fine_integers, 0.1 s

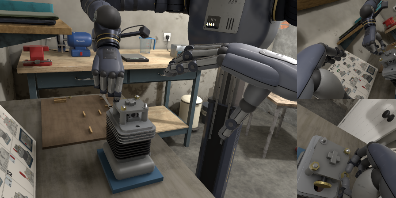R 524 -78 1060, 0 0 -100, 61 80 0, 3, tips 18 34 106, 19 57 108, 6 45 63, -10 43 56, -22 42 51. L 594 196 1166, 3 -65 -76, -4 76 -65, 96, tips 15 12 123, 21 -106 124, 4 -107 125, -13 -107 121, -28 -103 103. Base. Camera 895 335 1286, -72 -58 -36, -65 76 7
52385,-7778,105981,-10045,-29757,-21,262,1755,3366,10640,1881,5710,10751,646,4546,6268,-990,4279,5647,-2185,4182,5113,59383,19589,116598,-689,29324,-10742,9600,1529,1243,12293,2128,-10583,12418,438,-10658,12496,-1264,-10690,12148,-2785,-10299,10301,0,0,0

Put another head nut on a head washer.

52300,-7941,105866,-12976,-28601,-20,26,1846,3807,10497,1966,5175,10470,646,4548,6258,-998,4296,5625,-2153,4184,5109,59394,19615,116580,-690,29325,-10741,9600,1575,1163,12349,2129,-10597,12427,391,-10605,12541,-1261,-10687,12151,-2807,-10467,10251,-16,0,3
